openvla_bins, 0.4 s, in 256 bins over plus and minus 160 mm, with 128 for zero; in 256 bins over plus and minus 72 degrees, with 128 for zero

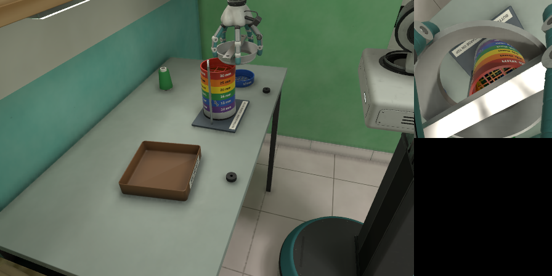R 103 -305 1023, 6 79 61, -94 -17 30, 137, tips 0 -79 146, 93 -30 144, 45 61 146, -44 60 147, -89 -29 145. Camera 671, -6 -79 -61

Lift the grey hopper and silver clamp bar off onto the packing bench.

133 161 98 128 128 128 197 128 128 128 128 128 128 128 128 128 128 128 128 128 128 128
